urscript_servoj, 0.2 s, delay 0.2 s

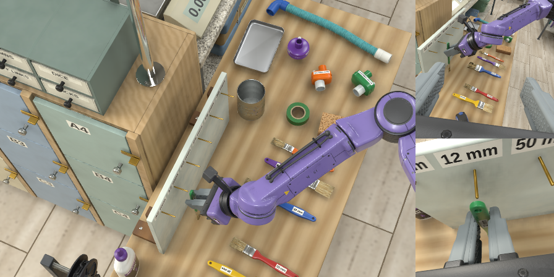R joints 103 50 68 109 28 66 59, 628 -194 185, 74 0 -68, 0 -100 0, 15. L joints 117 73 85 119 135 55 -56, 444 106 437, 17 -92 -36, -98 -20 4, 94. Torso joints 754. Camera 299 275 1682, 22 -37 -90, -91 -41 -5
servoj([1.7978, 0.8771, 1.1877, 1.9104, 0.4909, 1.1566, 1.0383]) # right
rq_move(215) # right
servoj([2.0496, 1.2742, 1.4847, 2.0714, 2.3529, 0.9681, -0.9814]) # left
rq_move(0) # left
set_torso([0.754])

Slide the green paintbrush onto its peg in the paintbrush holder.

servoj([1.7802, 0.8424, 1.1953, 1.8399, 0.5161, 1.1228, 1.0241]) # right
rq_move(255) # right
